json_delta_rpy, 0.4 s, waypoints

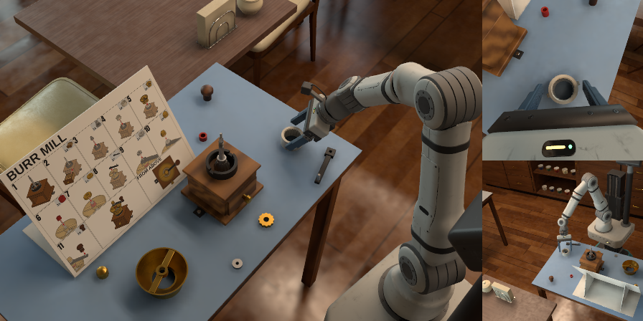R 545 -59 40, 47 36 -80, 61 -79 0, 78. Camera -115 705 1245, 45 -40 -80, -65 -76 1

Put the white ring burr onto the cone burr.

{"arm": {"position": {"x": 0.2, "y": 0.1, "z": -0.6}, "grip": 0.43}}
